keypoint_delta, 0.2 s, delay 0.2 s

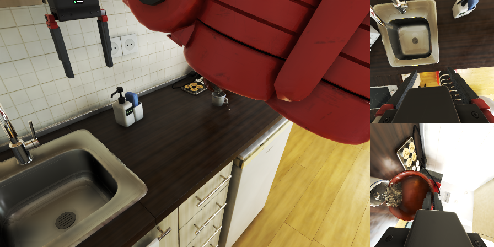R 138 378 992, 2 21 98, -20 -96 21, 6. L -208 179 475, 0 100 0, 71 0 71, 80. Camera 1459, 1 57 82, 100 -1 0

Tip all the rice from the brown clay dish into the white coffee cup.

R495504494501488504499499500 L500500500
